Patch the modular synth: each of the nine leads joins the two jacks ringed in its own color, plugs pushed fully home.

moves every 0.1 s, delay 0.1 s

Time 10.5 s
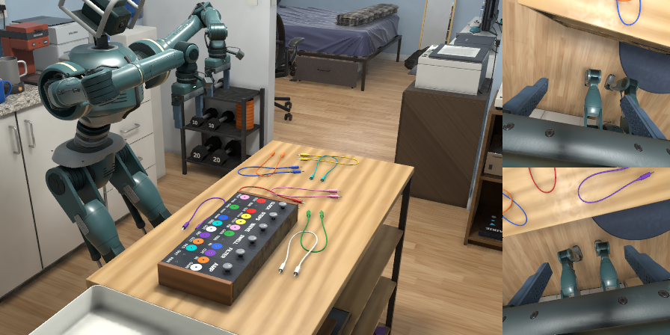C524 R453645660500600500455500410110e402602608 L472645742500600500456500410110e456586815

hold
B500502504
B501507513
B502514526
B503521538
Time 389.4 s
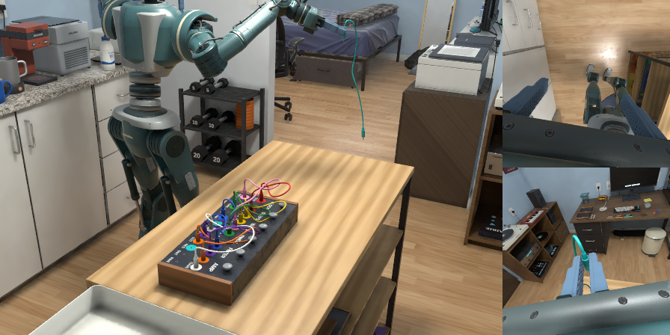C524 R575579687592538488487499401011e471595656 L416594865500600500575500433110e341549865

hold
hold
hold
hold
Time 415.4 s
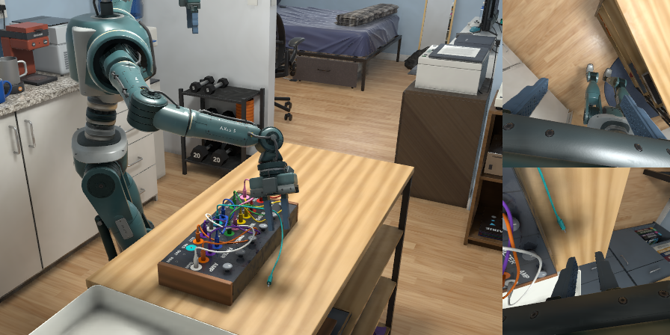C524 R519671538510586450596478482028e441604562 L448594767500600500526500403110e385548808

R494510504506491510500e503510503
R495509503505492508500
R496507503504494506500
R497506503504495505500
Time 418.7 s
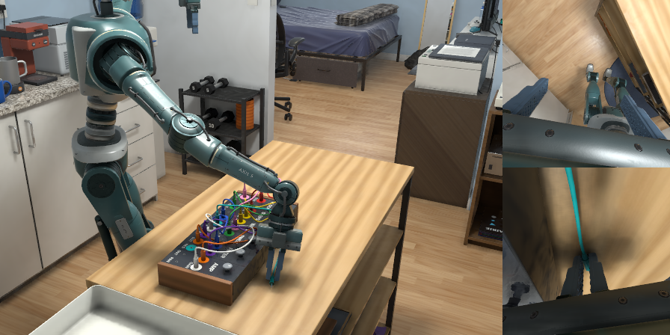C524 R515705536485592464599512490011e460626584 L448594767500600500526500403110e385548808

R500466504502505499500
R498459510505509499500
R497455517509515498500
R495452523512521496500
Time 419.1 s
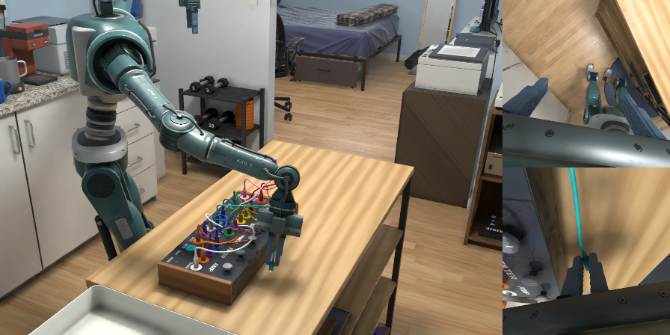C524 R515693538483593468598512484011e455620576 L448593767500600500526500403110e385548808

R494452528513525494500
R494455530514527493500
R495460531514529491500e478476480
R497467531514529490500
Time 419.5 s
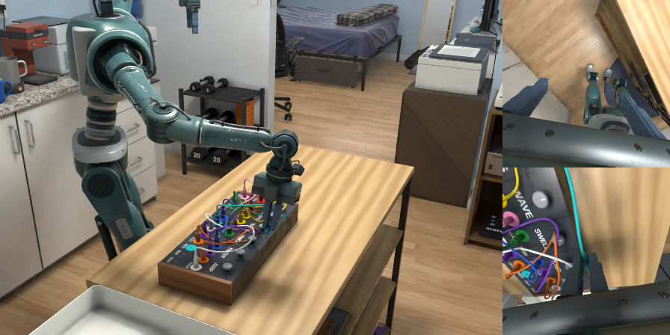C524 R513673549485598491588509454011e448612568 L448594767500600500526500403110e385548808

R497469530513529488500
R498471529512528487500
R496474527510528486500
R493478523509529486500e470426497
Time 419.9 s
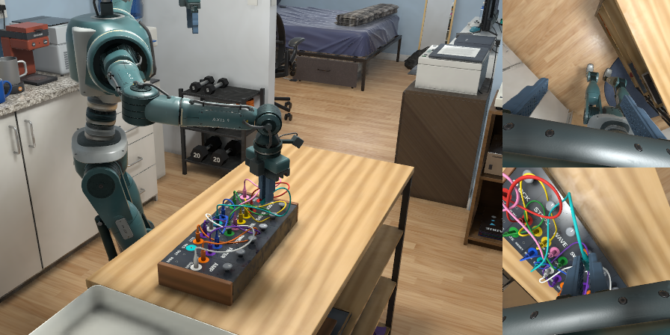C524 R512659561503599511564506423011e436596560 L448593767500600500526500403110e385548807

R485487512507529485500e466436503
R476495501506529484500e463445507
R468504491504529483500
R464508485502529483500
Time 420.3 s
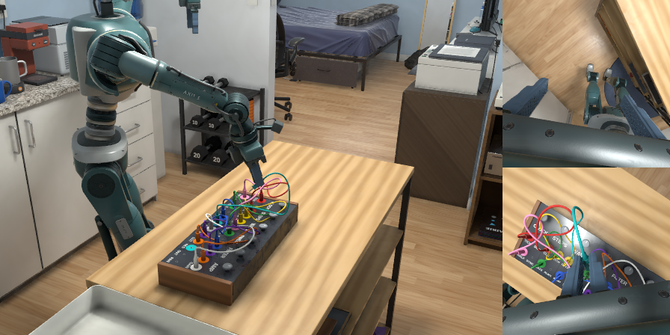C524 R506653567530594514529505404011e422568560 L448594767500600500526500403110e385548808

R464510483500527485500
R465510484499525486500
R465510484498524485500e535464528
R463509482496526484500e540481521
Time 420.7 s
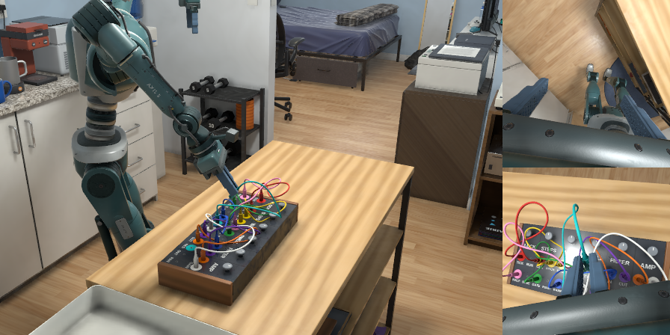C524 R490657560553584498491503400011e417550568 L448593767500600500526500403110e385548808

R462508479493527485500e529501506
R461510478491526486500
R466514482491522489500
R474520486493517492500
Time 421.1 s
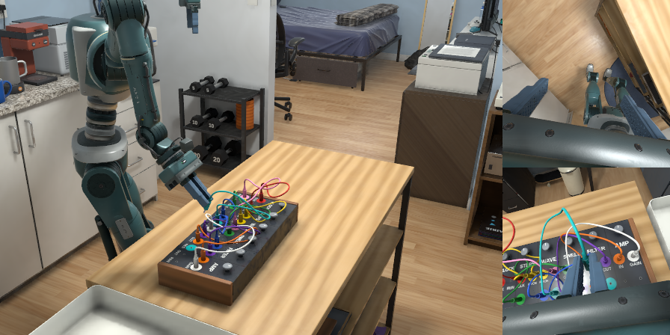C524 R474661553565570469455502410011e430548572 L448593767500600500526500403110e385548808

R484525492496510495500
R493529496498505497500
R498526499
R501521500
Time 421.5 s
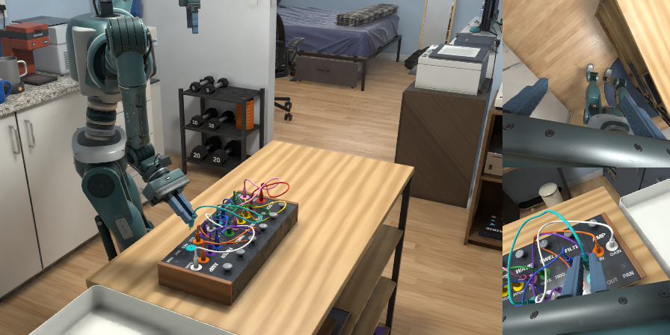C524 R466671549563562453441500419011e432563564 L448594767500600500526500403110e385548808

R501512500
R500505500
hold
hold
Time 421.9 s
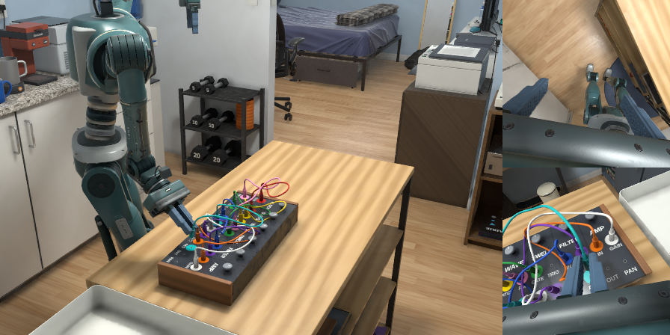C524 R466677549563561453440500420011e432570562 L448594767500600500526500403110e385548808

R500502501496500496500
R499505502492500491500
R498507503491500489500
R498506503491500489500
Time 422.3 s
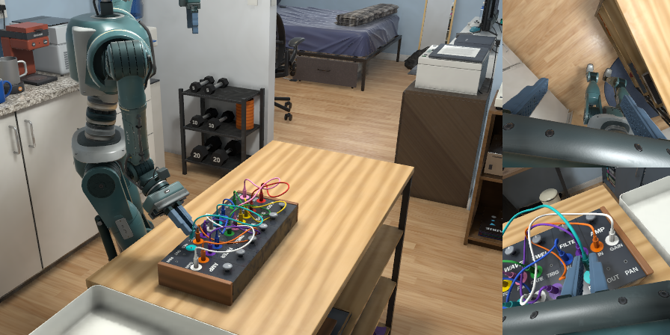C524 R466678549567555450441499420011e432575560 L448594767500600500526500403110e385548808

R498505503491500489500
R498505503491500490500
R499503502494500494500
hold
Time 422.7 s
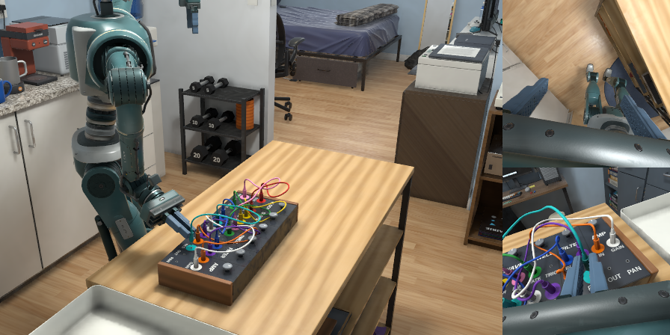C524 R465681550574537444441498420011e431589558 L448594767500600500526500403110e385548808

R500500500
hold
hold
R500501500
R500503500501500499500
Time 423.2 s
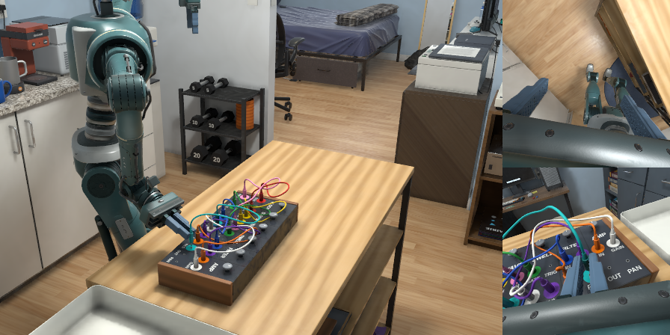C524 R465681551575534443440498420011e430592558 L448594767500600500526500403110e385548808

R500504500
R499505500
R500506500
R500507500
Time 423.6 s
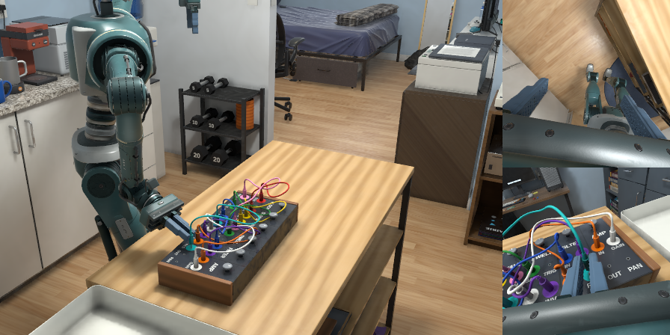C524 R465683551576534444441499420011e430593558 L448594767500600500526500403110e385548808

R500507499
R500507499500500501500
R500508499
R500509499501500502500
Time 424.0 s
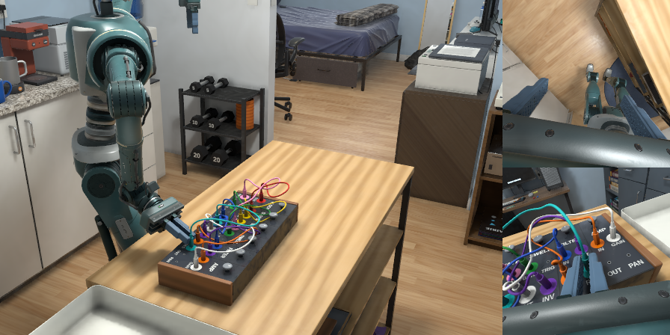C524 R465685551576534444441499419011e430595558 L448594767500600500526500403110e385548808

R500510499
R500510500502500502500
R499512500502500503500
R499514500503500504500
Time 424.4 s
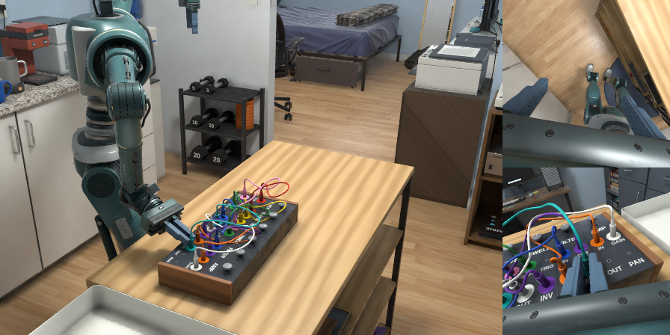C524 R465686551576533444441499419011e430597558 L447594767500600500526500403110e385548808

R499516500
R499516500
R499517500504500504500
R501501499501500500500
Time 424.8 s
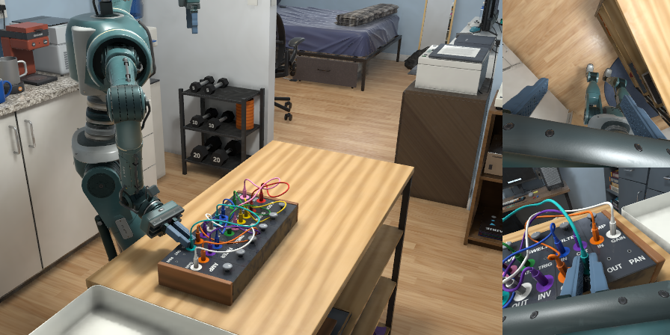C524 R465687551576533444441499419011e430599558 L447594768500600500526500403110e385548808

hold
hold
hold
hold
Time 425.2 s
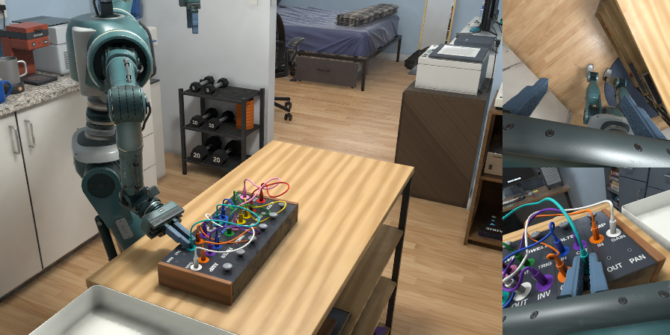C524 R465688551576534444441499419011e430598558 L448594767500600500526500403110e385548808

R501499499499500500500
hold
R501500499
R500500499499501500511
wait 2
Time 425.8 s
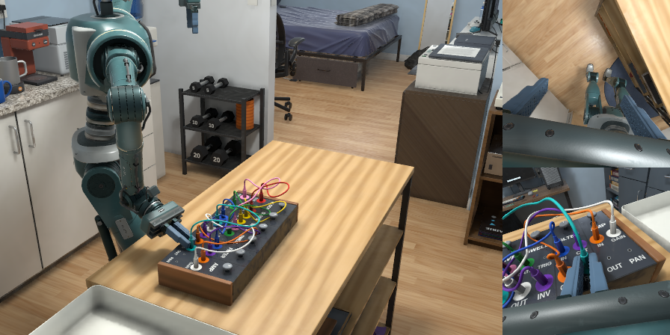C524 R465688551575534444441498419012e430598558 L448593767500600500526500403110e385548808

hold
R499498501
R493490505
R487481509
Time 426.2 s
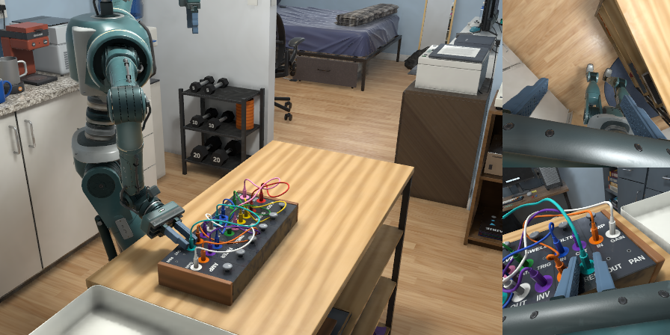C524 R465687550575533443440498420022e430598558 L448594767500600500526500403110e385548808

R482474513
R481471514
R484476512
R489483508
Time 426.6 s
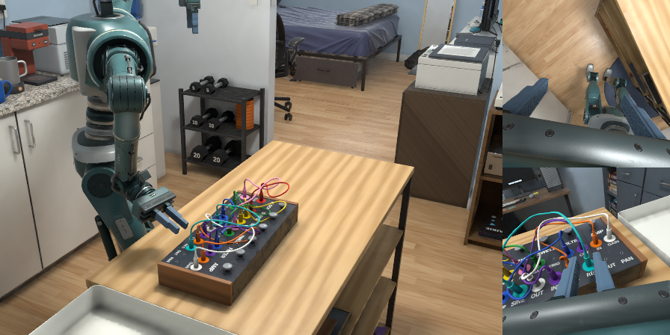C524 R458677555575534443440498420022e430591558 L448594767500600500526500403110e385548808

R494491504
hold
R500500500
hold
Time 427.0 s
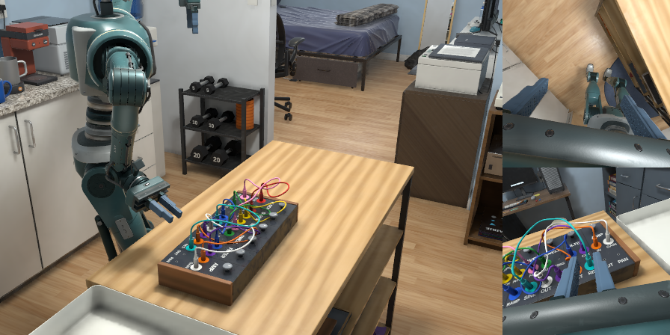C524 R455673558575533443440498420022e431588558 L448594767500600500526500403110e385548808

R500498500500500500506
R500487501501499501500
R500476503502496503500
R501473506504492506500
R501478510506488509500
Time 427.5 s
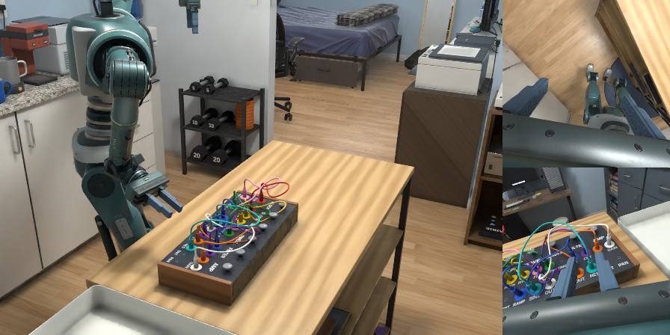C524 R455667558576536446442498418028e432581559 L448594767500600500526500403110e385548808

R501485514508484512500
R500491517509481515500
R500494518508481517500
R499495516506482516500
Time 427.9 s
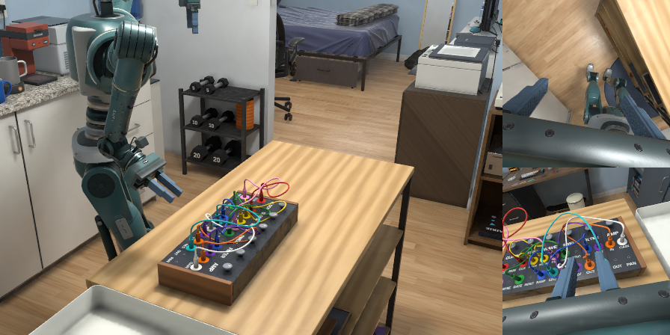C524 R455660564578554468462499408028e437561567 L448594767500600500526500403110e385548808

R499496513504485513500
R499498508503489510500
R499499504501494505500
hold
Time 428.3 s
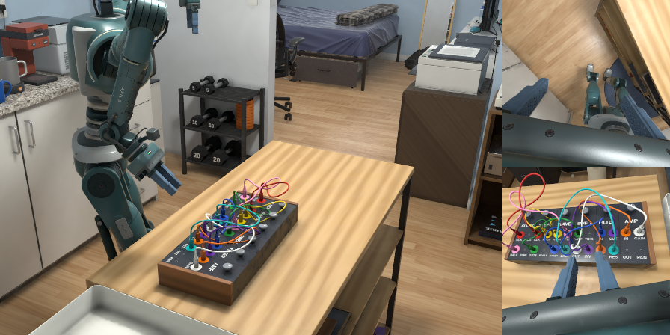C524 R455659569570571488483500401028e442550576 L448594767500600500526500403110e385548808

R500500500500500500500
hold
hold
hold
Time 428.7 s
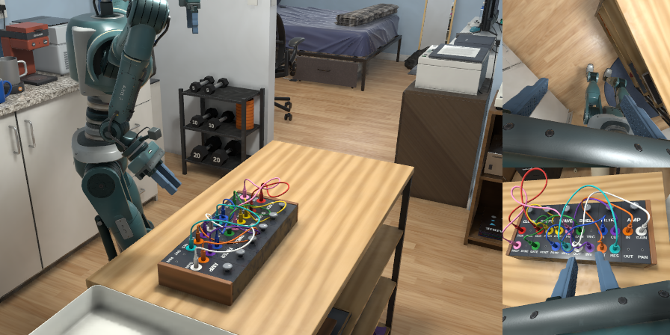C524 R455659570569571489485500401028e442549577 L448594767500600500526500403110e385548808

hold
hold
hold
hold
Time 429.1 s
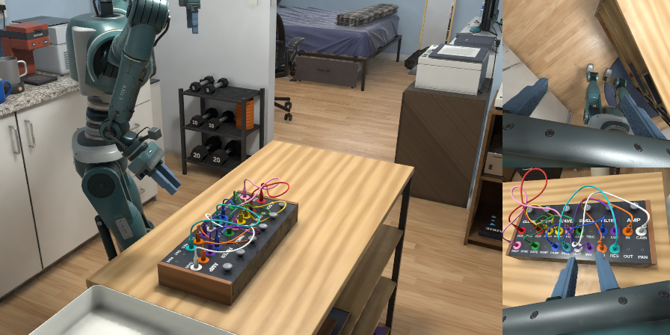C524 R455659570569571489485500401028e442549577 L448594767500600500526500403110e385548808

done
